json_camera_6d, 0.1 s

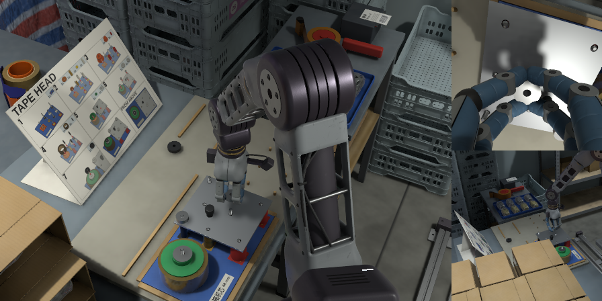R 13 100 1337, 0 69 73, -20 71 -67, 0, tips 19 -6 146, 18 7 146, -18 7 145, -18 -6 145. Base. Camera 1169, 0 -69 -72
{"arm": {"position": [0.013, 0.100, 1.337], "rotation": [0.980, 0.144, -0.139, -0.200, 0.712, -0.673], "gripper": 0.000, "thumb": [0.019, -0.006, 0.146], "index": [0.018, 0.007, 0.146], "middle": [-0.018, 0.007, 0.145], "ring": [-0.018, -0.006, 0.145]}, "base": [0.000, 0.000, 0.000]}

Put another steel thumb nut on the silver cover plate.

{"arm": {"position": [0.012, 0.111, 1.331], "rotation": [1.000, -0.023, 0.020, 0.030, 0.722, -0.691], "gripper": 0.000, "thumb": [0.018, 0.002, 0.142], "index": [0.018, -0.008, 0.139], "middle": [-0.018, -0.004, 0.140], "ring": [-0.018, 0.007, 0.139]}, "base": [0.000, 0.000, 0.000]}
